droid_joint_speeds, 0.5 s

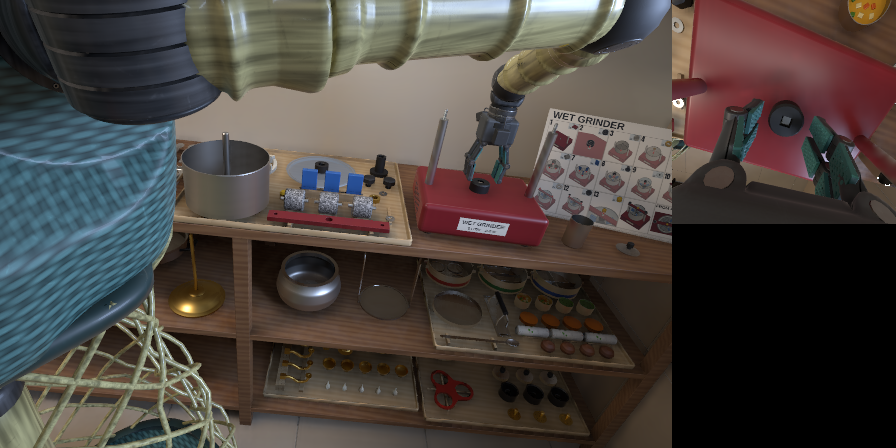R joints 99 33 55 70 109 65 -6, 918 -282 143, -1 0 -100, 60 -80 0, 62. Torso joints 788. Base. Camera -118 -574 581, 69 49 -54, 63 -77 10

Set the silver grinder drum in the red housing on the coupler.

[0.29, 0.20, -0.05, 0.60, -0.09, 0.03, 0.31, 0.48, 0.000, 0.000, 0.000, 0.000]
